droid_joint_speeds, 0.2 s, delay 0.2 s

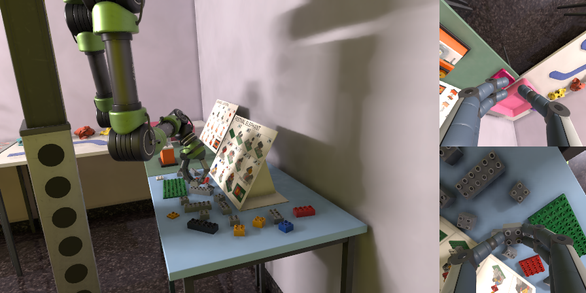R joints -49 -7 102 -38 -100 -85, 342 -20 72, -2 2 -100, -62 78 3, 25, tips 0 -21 144, 12 22 146, -12 22 146. L joints 59 7 133 -38 -94 -129, 244 646 364, 15 36 -92, -56 80 23, 15, tips 0 17 145, 12 -15 146, -12 -15 146. Torso joints 740. Base. Camera -111 -1032 492, 47 84 -26, 86 -50 -6

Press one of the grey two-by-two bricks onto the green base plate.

[-0.35, 0.46, -0.55, 0.06, 0.28, -0.21, 0.92, 0.000, 0.000, 0.000, 0.000, 0.000, 0.000, 0.000, 0.000, 0.000, 0.00, 0.00, 0.00, 0.00, 0.00, 0.00, 0.88, 0.000, 0.000, 0.000, 0.000, 0.000, 0.000, 0.000, 0.000, 0.000, 0.000, 0.000, 0.000, 0.00]
